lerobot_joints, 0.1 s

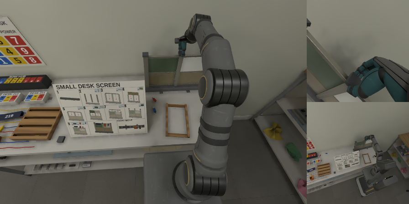R joints 6 27 0 68 7 47 -11, 629 -35 290, 3 -1 -100, 100 3 3, 27, tips 13 19 104, 17 59 105, 3 59 105. Torso joints 581. Base. Camera 13 154 694, 59 -4 -81, -6 -100 0
{"j1.pos": 6.4, "j2.pos": 27.3, "j3.pos": 0.1, "j4.pos": 67.8, "j5.pos": 6.6, "j6.pos": 46.9, "j7.pos": -11.3, "grip.pos": 33, "thumb_x.pos": 12.8, "thumb_y.pos": 19.3, "thumb_z.pos": 104.4, "index_x.pos": 17.1, "index_y.pos": 58.6, "index_z.pos": 104.9, "middle_x.pos": 3.4, "middle_y.pos": 58.5, "middle_z.pos": 105.1, "t1.pos": 580.7, "forward.pos": 0.0, "left.pos": 0.0, "turn_left.pos": 0.0}

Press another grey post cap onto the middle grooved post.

{"j1.pos": 6.5, "j2.pos": 27.1, "j3.pos": 0.1, "j4.pos": 68.3, "j5.pos": 6.8, "j6.pos": 46.4, "j7.pos": -11.5, "grip.pos": 15, "thumb_x.pos": 12.9, "thumb_y.pos": 27.4, "thumb_z.pos": 103.0, "index_x.pos": 17.8, "index_y.pos": 54.2, "index_z.pos": 104.0, "middle_x.pos": 3.5, "middle_y.pos": 55.2, "middle_z.pos": 104.1, "t1.pos": 580.7, "forward.pos": 0.0, "left.pos": -0.2, "turn_left.pos": 0.0}
